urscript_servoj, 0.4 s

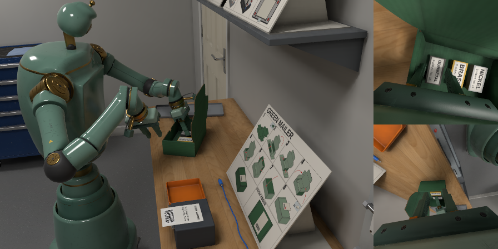R joints 44 60 -24 133 116 -104 6, 416 -213 158, 25 45 -86, -97 17 -20, 33. L joints 59 18 -59 101 79 -122 -87, 520 57 33, 33 -6 -94, -18 -98 0, 47. Torso joints 302. Base. Camera 641 -1318 735, -8 89 -44, 100 7 -5
servoj([0.7722, 1.0390, -0.4253, 2.3141, 2.0232, -1.8173, 0.1022]) # right
rq_move(179) # right
servoj([1.0239, 0.3096, -1.0255, 1.7662, 1.3840, -2.1264, -1.5099]) # left
rq_move(146) # left
set_torso([0.302])
set_base([0.000, 0.000, 0.0000])

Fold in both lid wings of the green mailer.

servoj([0.7740, 1.0394, -0.4255, 2.3146, 2.0245, -1.8179, 0.1035]) # right
servoj([1.1162, 0.3230, -1.0133, 1.8460, 1.5865, -2.2901, -1.3485]) # left
set_base([0.000, 0.000, 0.0001])
